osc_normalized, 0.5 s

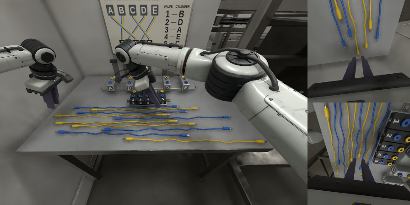R 517 -20 99, 1 -42 -91, 100 1 0, 21. L 512 486 99, -1 42 -91, -100 -2 0, 21. Base. Head 0 43. Camera 153 0 442, 73 0 -68, 0 -100 0

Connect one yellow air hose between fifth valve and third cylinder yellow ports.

[0.015, -0.137, -0.363, 0.000, 0.000, 0.000, 0.74, 0.000, 0.124, -0.369, 0.013, -0.010, -0.013, 0.67, 0.000, 0.000, 0.000, 0.000, 0.000]
